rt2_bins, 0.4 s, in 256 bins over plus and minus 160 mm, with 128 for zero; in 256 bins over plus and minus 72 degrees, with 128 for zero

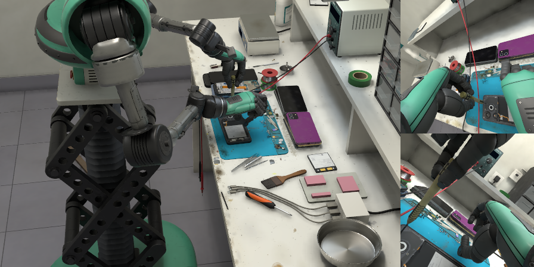R 427 52 814, 60 12 -79, 77 16 62, 15, tips 17 26 106, 17 68 108, 7 44 74, -10 40 66, -21 39 59. L 363 137 885, 0 1 -100, -84 -54 0, 6, tips 15 -36 124, 23 -57 125, 6 -58 125, -10 -41 60, -22 -40 54. Base. Camera 75 -1509 1888, 9 81 -58, 99 -12 -1

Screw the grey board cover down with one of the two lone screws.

0 128 128 128 128 128 128 215 128 128 128 128 128 128 128 128 128 128 128 128 128 128 128 128 128 127 128 128 128 255 128 128 128 128 128 128 128 128 128 128 128 128 128 128 128 128 128 128
